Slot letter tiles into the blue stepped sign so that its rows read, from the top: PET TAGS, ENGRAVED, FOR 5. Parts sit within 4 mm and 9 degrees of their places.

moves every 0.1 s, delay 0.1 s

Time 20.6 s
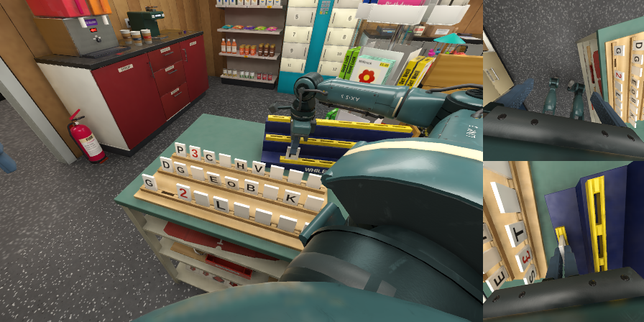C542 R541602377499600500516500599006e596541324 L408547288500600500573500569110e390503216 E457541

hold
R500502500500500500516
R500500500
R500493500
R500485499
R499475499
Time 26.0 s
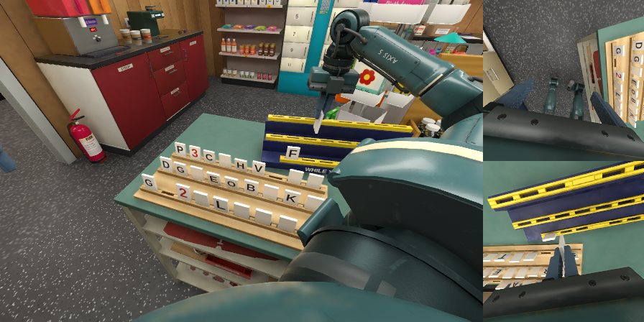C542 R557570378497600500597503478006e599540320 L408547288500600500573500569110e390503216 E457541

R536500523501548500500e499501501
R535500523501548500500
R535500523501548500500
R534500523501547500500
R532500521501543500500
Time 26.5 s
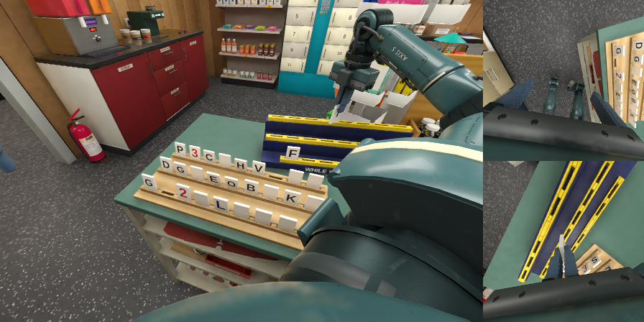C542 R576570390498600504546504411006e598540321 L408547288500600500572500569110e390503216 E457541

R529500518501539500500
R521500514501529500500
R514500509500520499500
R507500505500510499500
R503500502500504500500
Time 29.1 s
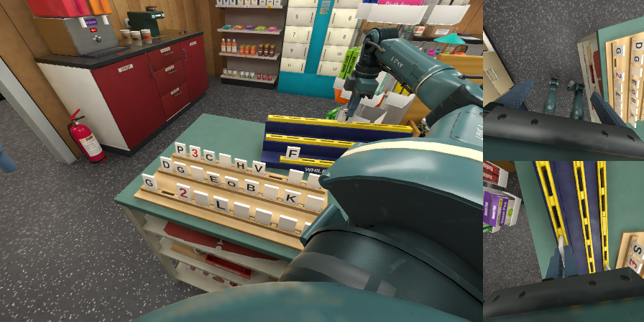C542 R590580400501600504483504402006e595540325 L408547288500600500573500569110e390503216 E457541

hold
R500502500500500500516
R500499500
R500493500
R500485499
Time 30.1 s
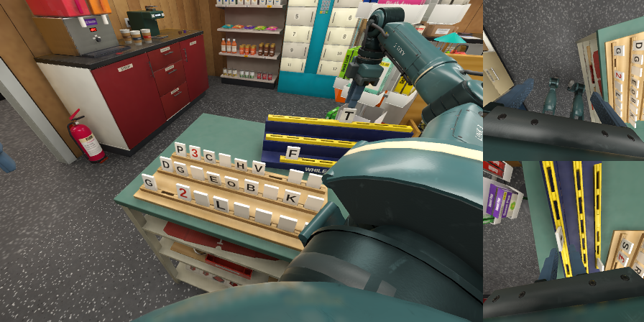C542 R585570399500600504494504400022e594539326 L408547288500600500572500569110e390503216 E457541

R440499484499464500500
R433500482499459500500
R431501482500458500500
R430500482500458500500
R430500482499458500500
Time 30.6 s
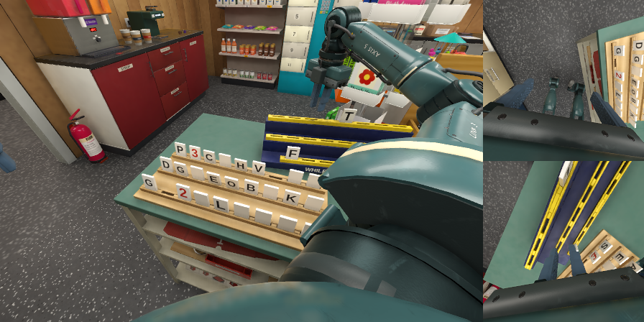C542 R553569390499600503557503418022e592539327 L408547288500600500573500569110e390503216 E457541

R431500481499458500500e476498520
R430500481499457500500e472496522 Le500498500
R431500481499458500500e467496523
R431500482500458500500e463497523
R432500482500458500500
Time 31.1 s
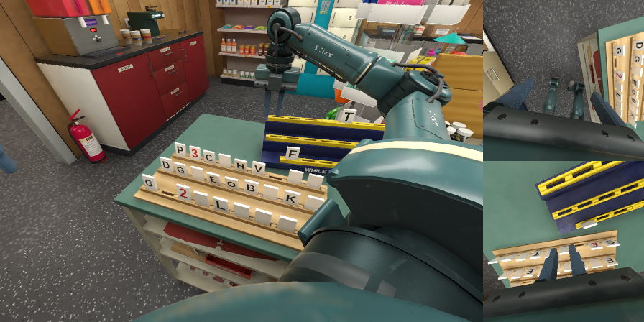C542 R518570380499600501598501480022e579539338 L408547288500600500572500569110e390503216 E457541

R431499482500458500500
R432500482500459500500
R431500482500458500500
R431502482500458500500
R432506482500459500500
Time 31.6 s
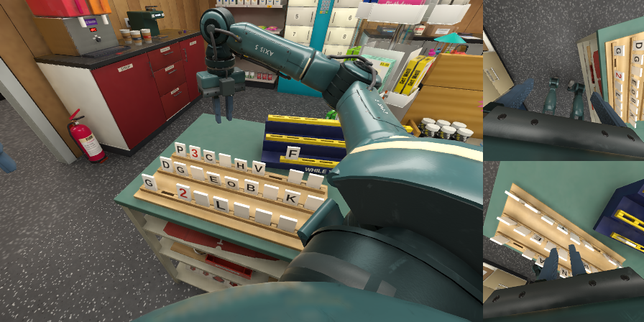C542 R482570370499600500585501553022e554537349 L408547288500600500573500569110e390503216 E457541

R435518482500461500500
R442529485501464500500
R456539489501472500500
R469543492500481500500
R483541496500490501500
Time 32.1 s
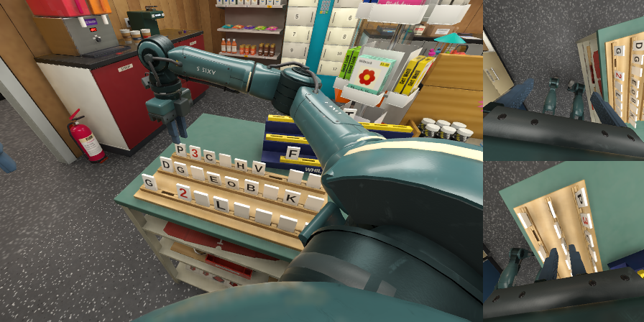C542 R453583362500600500539500592022e527540350 L408547288500600500573500569110e390503216 E457541

R493535499500496501500
R499525501
R500518501
R500510500
R501505500
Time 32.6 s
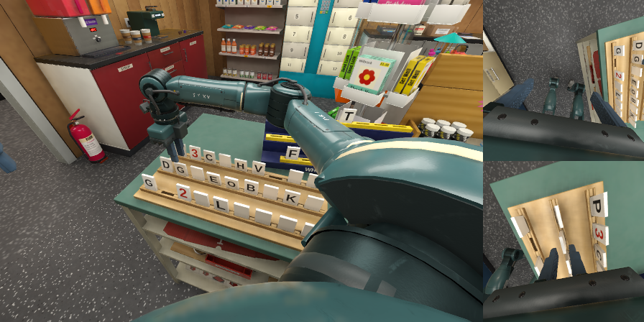C542 R450597361500600499533501594022e524547349 L408547288500600500573500569110e390503216 E457541

hold
hold
hold
hold
R499506500500499500500
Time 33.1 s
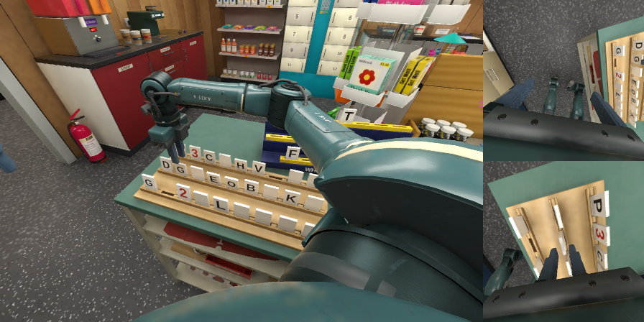C542 R450598361500600499533501594022e524548349 L408547288500600500572500569110e390503216 E457541

R499512499500498500500
R499517499
R500518499
R500516500
R500512500
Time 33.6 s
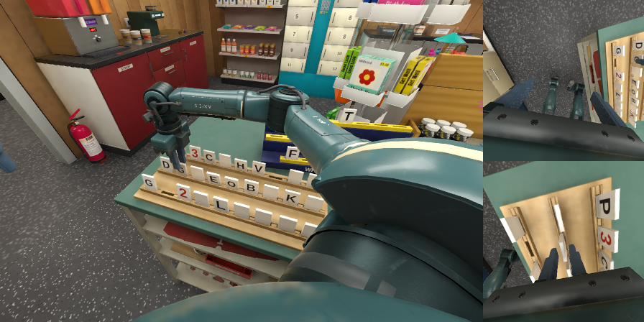C542 R450605361500600499531501595022e524550349 L408547288500600500572500569110e390503216 E457541

R500507500
R500504500500500500478
hold
hold
hold
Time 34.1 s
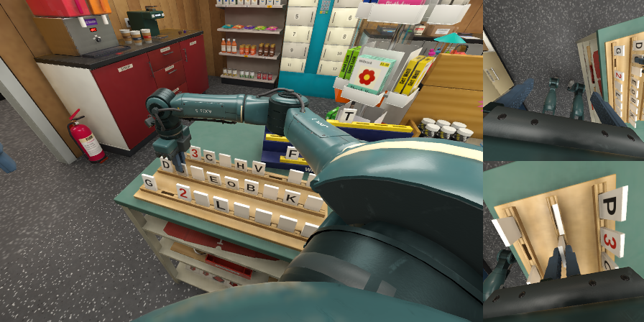C542 R450608361500600499531501595007e524552349 L408547288500600500573500569110e390503216 E457541

hold
hold
R500499500e499494501
R500495500e499494501
R500487500
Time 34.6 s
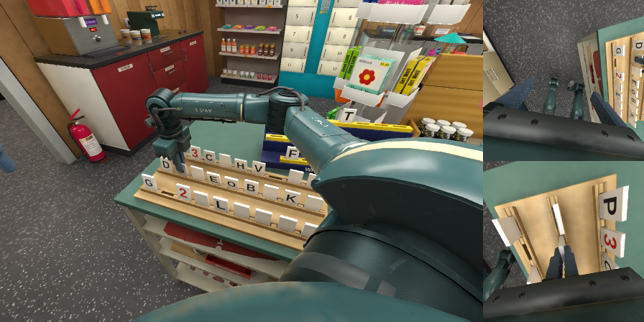C542 R450607361500600499531501595006e524551349 L408547288500600500572500569110e390503216 E457541

R501472500
R502457501
R509448503
R520450504500499499500
R538461509500498499500
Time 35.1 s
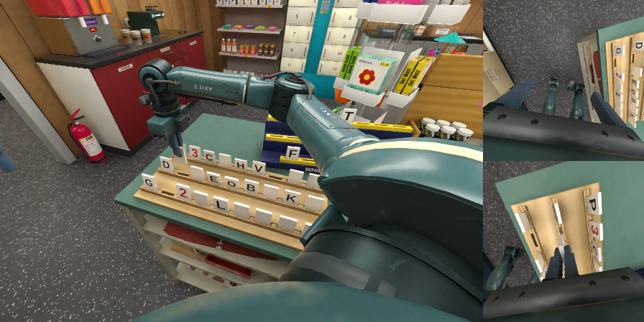C542 R452589362500600500531500595006e525544350 L408547288500600500573500569110e390503216 E457541

R553474514500498500500
R564487517499497500500
R568495517499497500500
R570500517499497499500
R569501518500497500500
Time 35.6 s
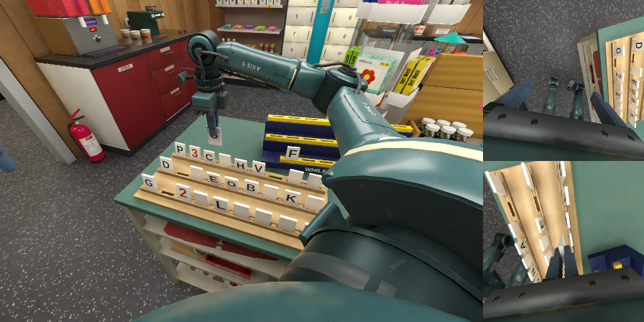C542 R482579369499600499527501596006e549540350 L408547288500600500573500569110e390503216 E457541

R570501518500497500500
R570500518500497500500
R570500518
R569500518500498499500
R570500518500497499500
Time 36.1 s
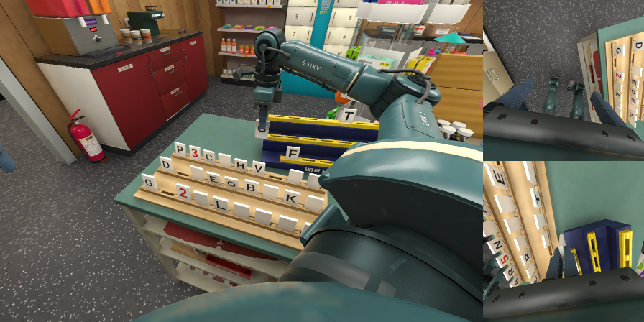C542 R518579379499600500522501597006e577541340 L408547288500600500573500569110e390503216 E457541

R568500518500497500500
R566500517500497500500
R560500515500497500500
R547501512
R533501508
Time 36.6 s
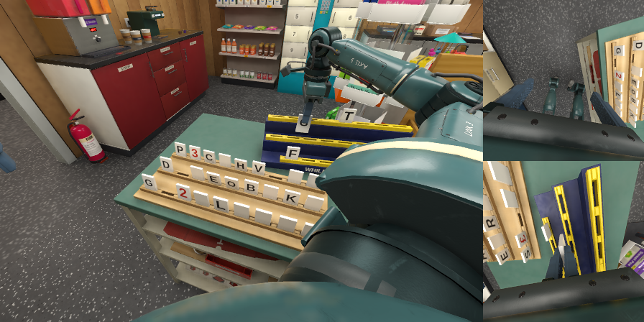C542 R551579388499600499517501599006e592540328 L408547288500600500573500569110e390503216 E457541

R518502505500499499500
R507505502
R502512501
R500516500
R500513500
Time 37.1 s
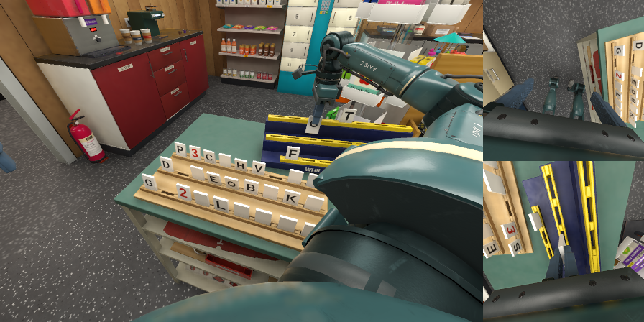C542 R558582390500600499516501599006e594539325 L408547288500600500572500569110e390503216 E457541

R500507500
R500503500
hold
hold
hold
R499503500
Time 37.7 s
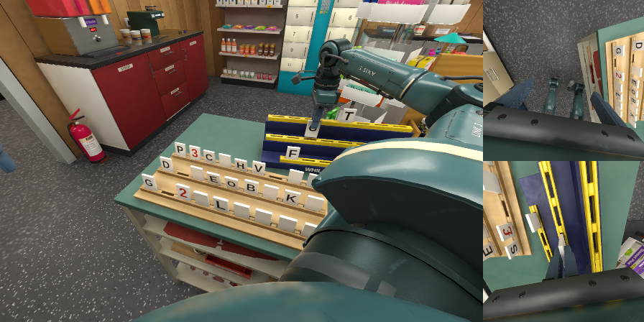C542 R558585390500600499516501599006e595539325 L408547288500600500573500569110e390503216 E457541

R498506500501500501500
R500508499
R503508499
R503509500
R501510500
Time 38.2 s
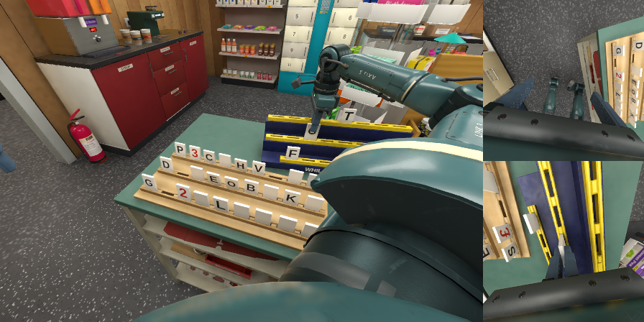C542 R559589389499600500516500599006e596539324 L408547288500600500573500569110e390503216 E457541

R500509500
R499507500
hold
hold
R499503500500500500500
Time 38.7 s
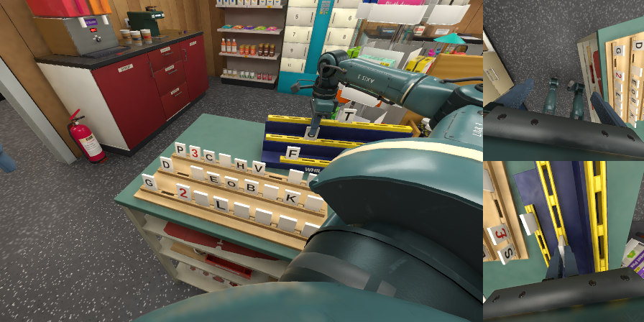C542 R559591390499600500516500599006e596539324 L408547288500600500573500569110e390503216 E457541

hold
hold
R500501500500500500516
R500499500
R500493500
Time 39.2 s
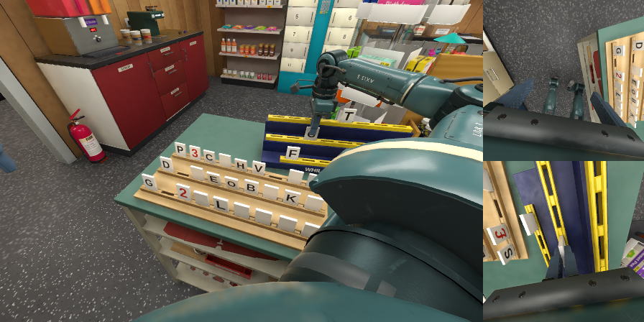C542 R559591389500600501516499599010e596539324 L408547288500600500573500569110e390503216 E457541

R500486499
R500479498
R498475495500501500500
R492481485500502500500
R485490472500503500500e509502491
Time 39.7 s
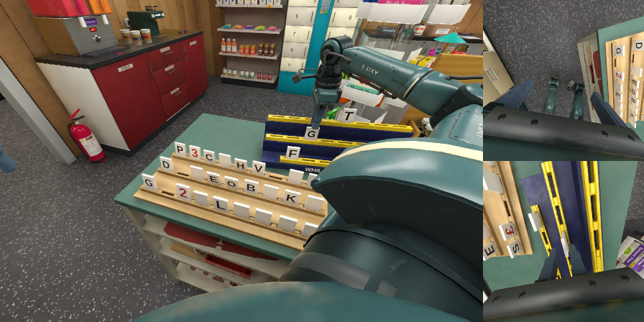C542 R558582388500600501517499599022e596539324 L408547288500600500572500569110e390503216 E457541

R478497457499505500500e513503486
R473500447499507500500
R471501444499507500500
R473504447499507500500
R478513459498505500500
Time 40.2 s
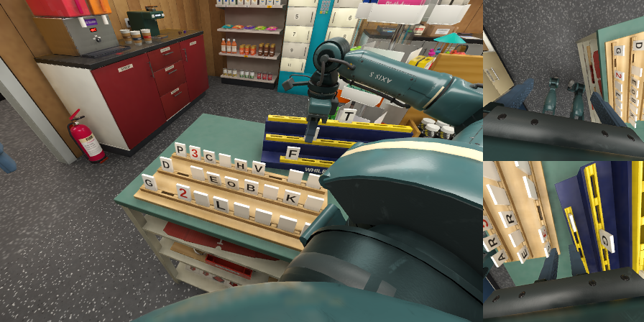C542 R546581364500600501527499596022e601540316 L408547288500600500573500569110e390503216 E457541

R485523472498504500500
R491530484
R496531493
R499526498
R500520500e501503500
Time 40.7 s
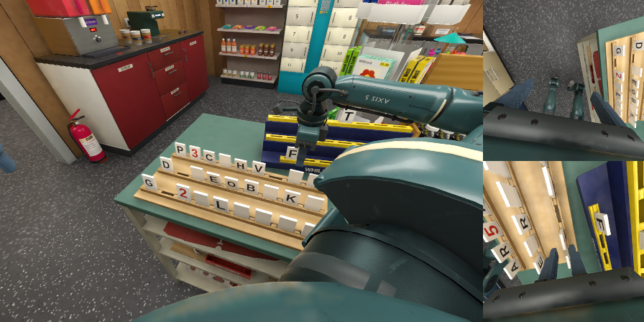C542 R540594353501600499531501595022e603538314 L408547288500600500573500569110e390503216 E457541

R500512500
R500506501
hold
hold
hold
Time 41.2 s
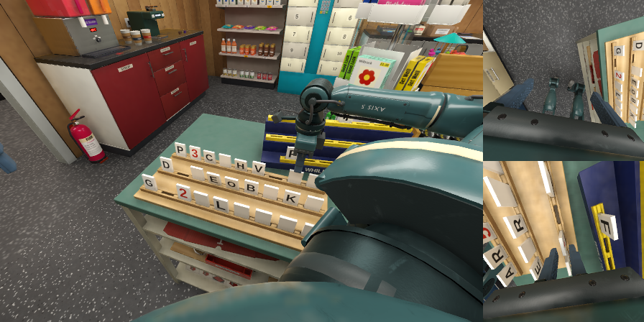C542 R540599353500600499531501595022e603539314 L408547288500600500573500569110e390503216 E457541

hold
hold
hold
hold
hold
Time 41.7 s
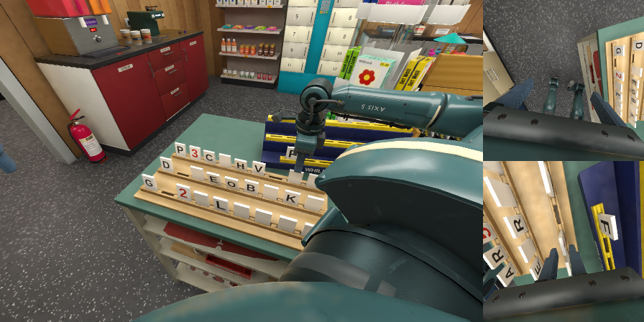C542 R540599353500600499531501595022e603539314 L408547288500600500572500569110e390503216 E457541

hold
hold
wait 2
R499505499501501501500
R498510499
R499514499
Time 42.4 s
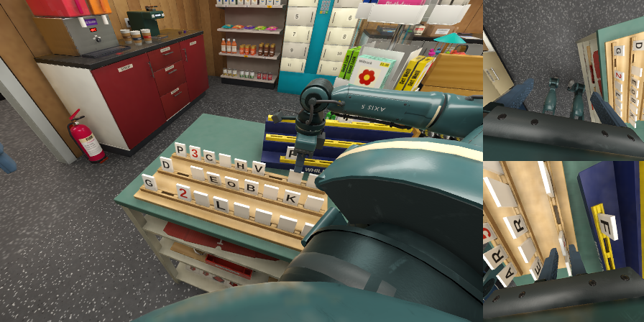C542 R540599353500600499532501595022e603539313 L408547288500600500573500569110e390503216 E457541

R499515500501500500500
R500514500
R500511500
R500507500
R500503500500500500478
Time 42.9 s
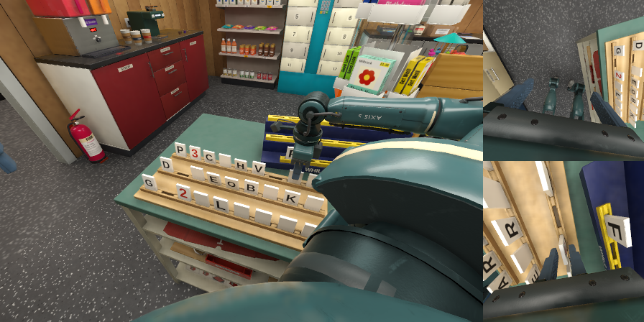C542 R540606353500600500532500595022e603539314 L408547288500600500573500569110e390503216 E457541

R500501500
hold
hold
hold
hold
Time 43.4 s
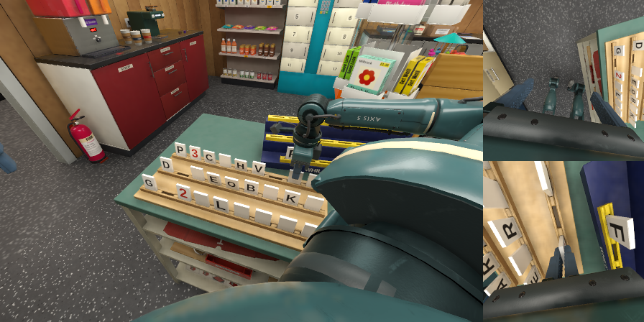C542 R540607353500600500532500595006e603539314 L408547288500600500573500569110e390503216 E457541

R500499500
R500495500
R500488500
R500473500
R501459500500501500500
R504453500500506500500
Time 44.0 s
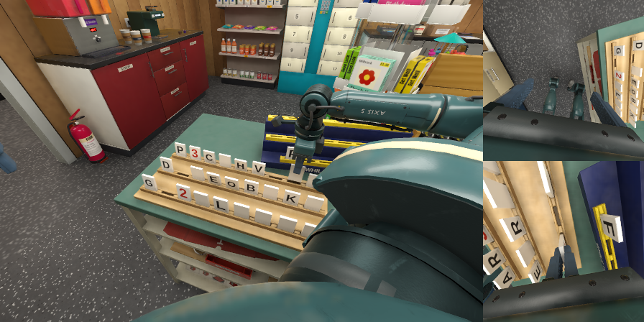C542 R540599353499600500532500595006e603539313 L408547288500600500573500569110e390503216 E457541

R509455501499513500500e503504496
R517468504499525500500e505504492
R525481506500536500500e507502487
R531491507500544500500e509499482
R534497508500547500500e509499481
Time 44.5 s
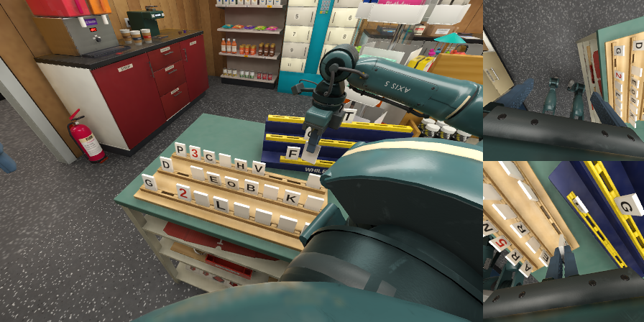C542 R548582355499600500568500574006e606540309 L408547288500600500573500569110e390503216 E457541

R535500508500549500500e508497481
R535501509500550500500e507499483
R535501508500550500500
R534500508500549499500
R534500508500549499500e504497488
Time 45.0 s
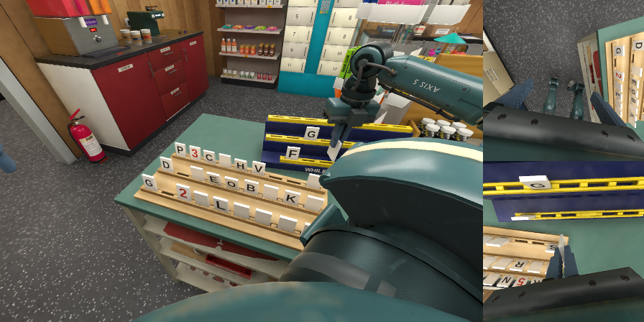C542 R566582359499600501600501494006e610539300 L408547288500600500573500569110e390503216 E457541

R534500508500549500500e503498490
R535500508500550500500e503501491
R535500508500550500500
R534501508500550500500
R533501508500549500500
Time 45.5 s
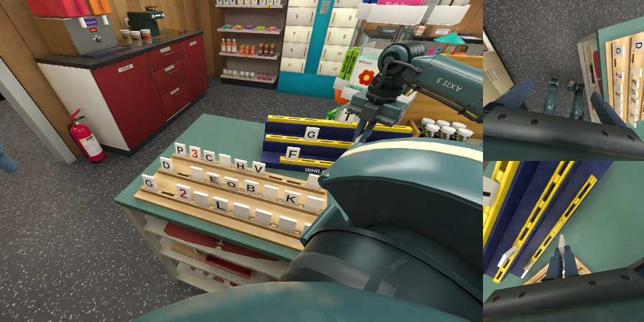C542 R584582363500600501559501419006e612538294 L408548288500600500573500569110e390503216 E457541

R532500508500546499500e500498499
R528501507500541499500e500501500
R522508505500532500500e500503501
R515516503500522500500
R509524502500512500500
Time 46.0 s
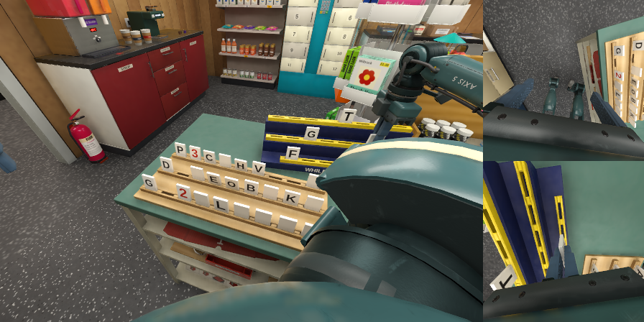C542 R598584367500600500491500400006e612537294 L408547288500600500573500569110e390503216 E457541

R503527501500505500500
R501525500
R500520500
R500512500
R499506500
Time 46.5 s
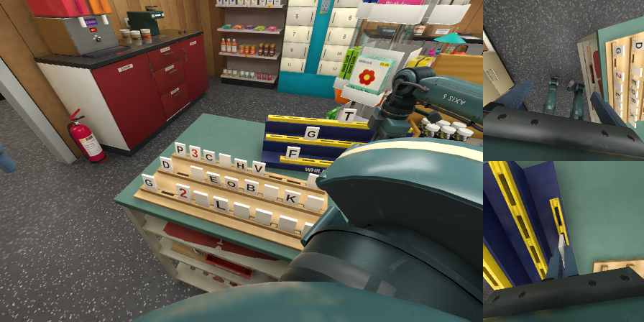C542 R600596367500600500483500401006e612538293 L408547288500600500573500569110e390503216 E457541

hold
hold
R500500500
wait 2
R501501500500501499500
R501503499
R499506499
R498508500
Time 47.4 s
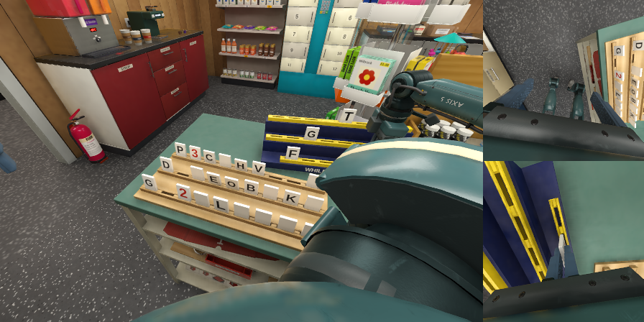C542 R600597367501600500483500401006e612538293 L408547288500600500573500569110e390503216 E457541

R498509501e500505501
R498510501
R500508500
R501507500
hold
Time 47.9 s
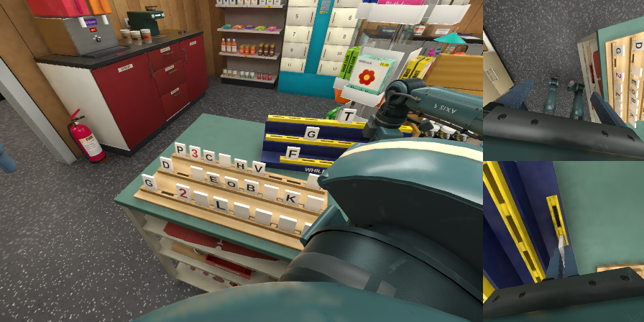C542 R599602367501600500483500401006e612539294 L408547288500600500573500569110e390503216 E457541

hold
hold
R500501500500500500516
R500499500
R500494500
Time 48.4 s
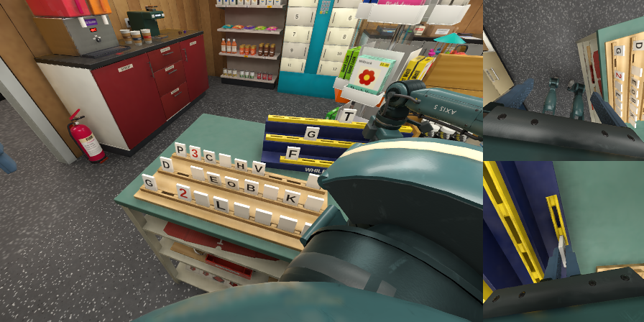C542 R599603367500600500483500401014e612539294 L408547288500600500573500569110e390503216 E457541

R500487499
R499479499500499500500
R495474499500497500500
R484479498500489500500
R472489496499480500500e499501504
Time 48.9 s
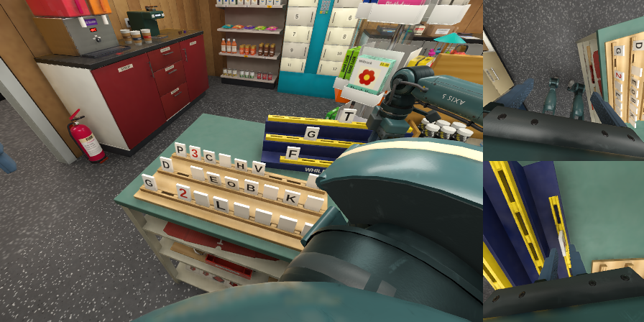C542 R598593367501600501486501401022e612538293 L408547288500600500572500569110e390503216 E457541

R455497494499469500500e498504508
R442499493499460500500e496503514
R435500491498454500500e493502522
R432500491498452499500e490501528
R432500491499452499500e486500533
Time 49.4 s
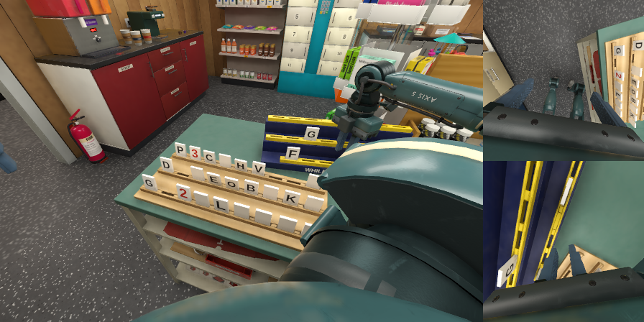C542 R571592363501600499549498413022e610539298 L408548288500600500573500569110e390503216 E457541

R432500491499452499500e483503537
R433500491499453499500
R432500492499452499500
R432500492499452499500
R432499492499452499500
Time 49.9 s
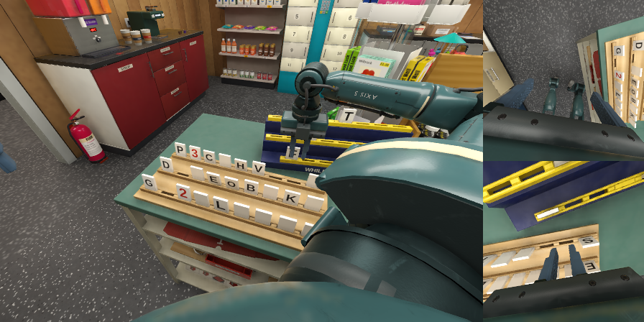C542 R536592358505600500598495481022e600539318 L408547288500600500573500569110e390503216 E457541

R432500491500452499500
R431500492500452499500
R432500492500453498500e444504538
R433500492501453499500e442500532
R436499492501456500500e443499525
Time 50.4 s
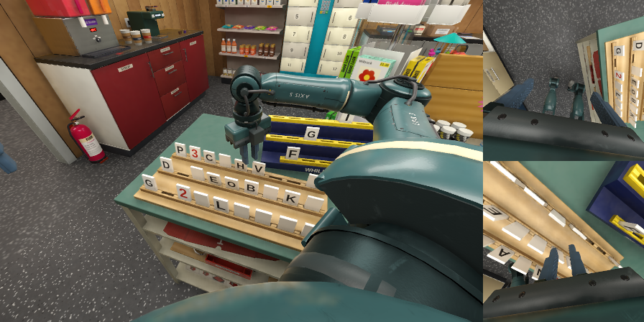C542 R501592353506600504578492562022e575543341 L408548288500600500573500569110e390503216 E457541

R444500494501461500500e450503517
R458499495501471500500e461501511
R472501496501480500500e474500506
R485503498501490500500e487501503
R494506500500496501500
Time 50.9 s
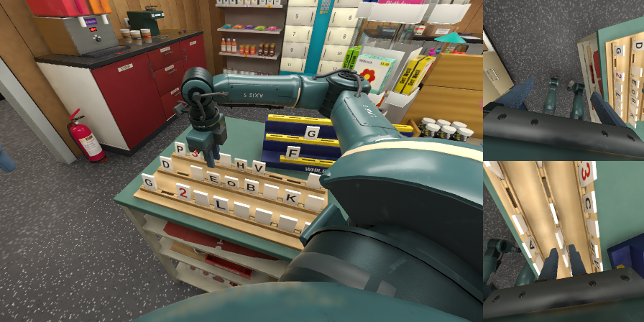C542 R478591350504600509534490594022e552542349 L408547288500600500572500569110e390502216 E457541

R499511500
R501515501500500500500
R500513500
R500508500
hold
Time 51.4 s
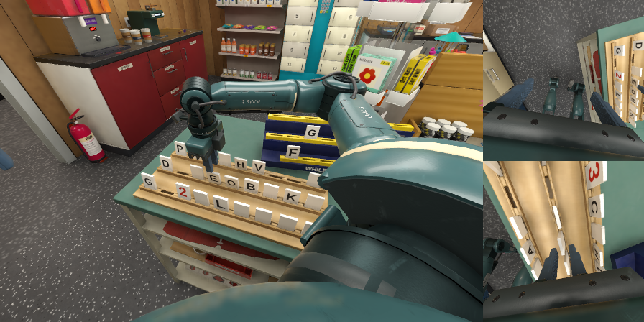C542 R477596350503600509532491594022e550543349 L408546288500600500572500569110e390502216 E457541

hold
hold
R501506500
R501512500500499500500
R501517500
R501518500
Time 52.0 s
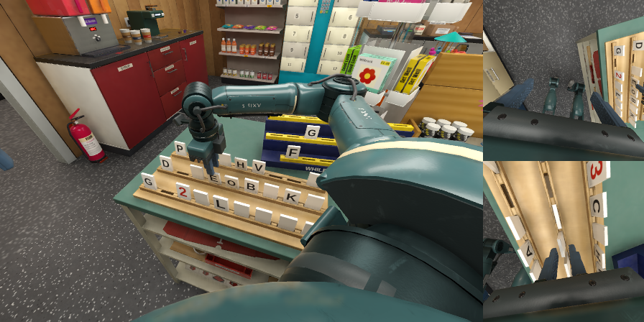C542 R478599350503600509532491594022e551545349 L408546288500600500573500569110e390502216 E457541

R501517500
R500513500
R500508500
R499504500500500500478
hold
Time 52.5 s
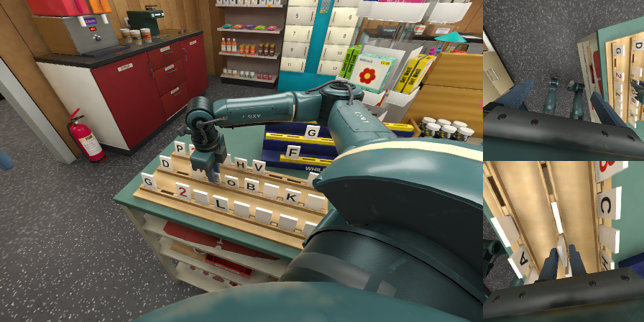C542 R478606350503600509531491595022e551547349 L408546288500600500572500569110e390502216 E457541

hold
hold
R500499500
R500495500
R501488500
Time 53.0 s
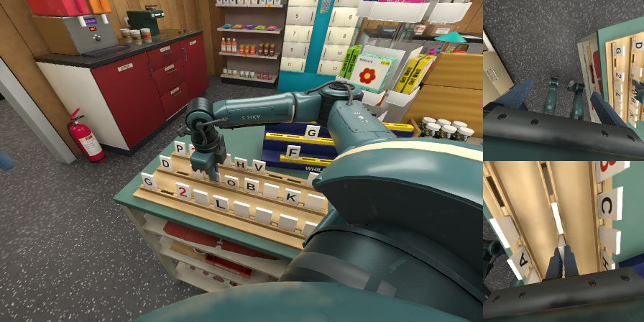C542 R478607350503600509531491595006e551548349 L408546288500600500572500569110e390502216 E457541

R502473501
R504460503499500500500
R512454510499499500500
R523456519498498500500
R536467530498497500500
